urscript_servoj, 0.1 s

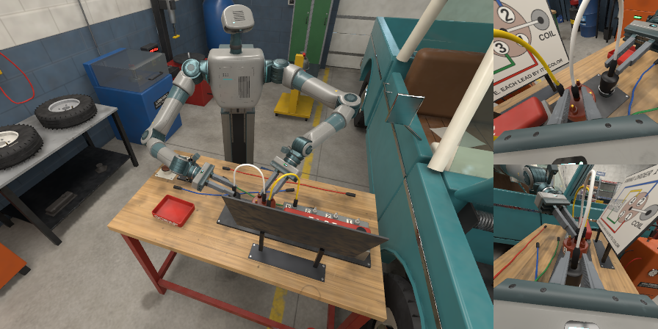R joints 44 33 -47 92 -82 41 -47, 703 -20 146, 32 90 -29, 94 -33 0, 29. L joints 82 46 -96 100 -106 26 11, 744 119 151, 52 -61 -59, -76 -65 0, 29. Torso joints 746. Base. Camera 1394 22 915, -74 2 -67, 3 100 0
servoj([0.7735, 0.5707, -0.8203, 1.6137, -1.4329, 0.7229, -0.8202]) # right
rq_move(198) # right
servoj([1.4368, 0.8079, -1.6836, 1.7389, -1.8579, 0.4469, 0.1871]) # left
rq_move(198) # left
set_torso([0.746])
set_base([0.000, 0.000, 0.0000])

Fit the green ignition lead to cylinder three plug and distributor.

servoj([0.7671, 0.5870, -0.8133, 1.6286, -1.4251, 0.7258, -0.8214]) # right
servoj([1.4481, 0.8265, -1.6810, 1.7593, -1.8485, 0.4558, 0.1840]) # left
set_base([0.000, 0.000, 0.0003])
